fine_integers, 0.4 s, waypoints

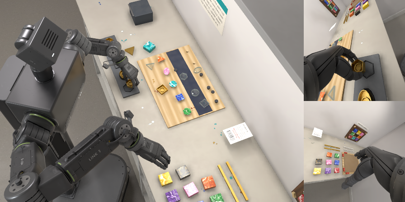R 473 -165 449, 0 0 -100, 100 0 0, 81, tips 13 -10 103, 18 89 104, 3 90 105, -11 90 102, -24 88 86. L 223 357 54, 1 0 -100, -91 41 -1, 39, tips 13 -13 104, 20 -64 106, 6 -65 105, -9 -35 47, -18 -35 43. Base. Camera 598 -602 1531, -14 51 -85, 97 24 -2
47334,-16534,44929,-22223,-22192,27,8060,1255,-1035,10329,1774,8899,10427,331,8962,10528,-1054,8990,10218,-2366,8784,8576,22332,35721,5437,-16982,26370,-91,3862,1284,-1326,10422,2042,-6433,10571,561,-6464,10516,-873,-3521,4700,-1816,-3455,4257,0,0,0

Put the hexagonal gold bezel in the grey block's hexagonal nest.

47345,-16518,44927,-22215,-22184,27,8060,1252,-1034,10329,1776,8898,10428,330,8961,10528,-1056,8989,10218,-2367,8783,8577,21304,35101,4658,-17033,26448,-230,2368,1351,-2455,10254,1947,-5861,10460,537,-5930,10366,-844,-3494,4717,-1779,-3457,4248,-6,5,-2
